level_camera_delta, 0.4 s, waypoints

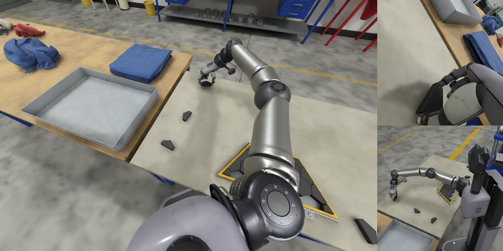R 92 451 550, 0 100 0, -100 0 7, 34, tips 13 6 105, 12 69 105, 5 37 57, -8 34 52. Base. Head -21 58. Camera 474, 0 85 53, 100 0 0

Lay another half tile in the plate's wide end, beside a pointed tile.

R500468500500500500486t501512499i501488499m500500496r500500497 B500500500 E500500
